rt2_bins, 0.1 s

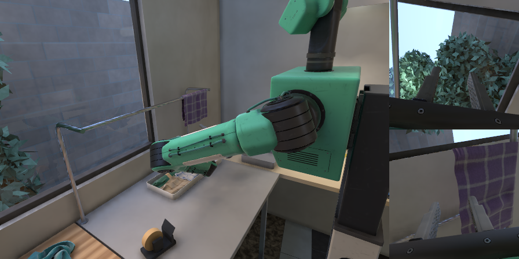R 657 -201 291, 89 1 46, -46 1 89, 44. L 658 5 290, 89 0 46, 46 1 -89, 43. Base. Camera -40 778 730, 56 -75 -34, -81 -58 -5

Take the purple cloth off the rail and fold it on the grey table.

0 128 128 128 128 127 128 153 128 128 128 128 128 128 154 128 113 128
